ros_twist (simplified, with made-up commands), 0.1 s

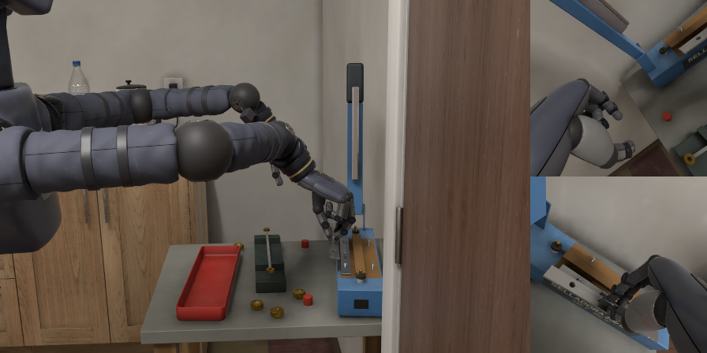R 663 17 107, 2 0 -100, 98 -21 2, 0, tips 15 40 124, 23 54 126, 6 54 125, -10 41 57, -22 41 52. L 621 275 152, 0 0 -100, -97 24 0, 19, tips 15 -23 125, 15 -70 126, 6 -43 74, -10 -41 66, -22 -39 59. Base. Camera 374 -1163 525, 13 96 -24, 99 -14 -2

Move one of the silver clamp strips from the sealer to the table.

right_twist: {linear: {x: -0.245, y: 0.076, z: -0.038}, angular: {x: 0.01, y: -0.02, z: 0.10}}
right_gripper: {position: 0.000}
right_thumb: {thumb_x: 0.000, thumb_y: 0.000, thumb_z: 0.000}
right_index: {index_x: 0.000, index_y: 0.000, index_z: 0.000}
right_middle: {middle_x: 0.000, middle_y: 0.000, middle_z: 0.000}
right_ring: {ring_x: 0.000, ring_y: 0.000, ring_z: 0.000}
right_little: {little_x: -0.006, little_y: 0.017, little_z: -0.015}
left_twist: {linear: {x: 0.000, y: 0.000, z: 0.000}, angular: {x: 0.00, y: 0.00, z: 0.00}}
left_gripper: {position: 0.019}
left_thumb: {thumb_x: 0.000, thumb_y: 0.000, thumb_z: 0.000}
left_index: {index_x: 0.000, index_y: 0.000, index_z: 0.000}
left_middle: {middle_x: 0.000, middle_y: 0.000, middle_z: 0.000}
left_ring: {ring_x: 0.000, ring_y: 0.000, ring_z: 0.000}
left_little: {little_x: 0.000, little_y: 0.000, little_z: 0.000}
cmd_vel: {linear: {x: 0.000, y: 0.000}, angular: {z: 0.00}}
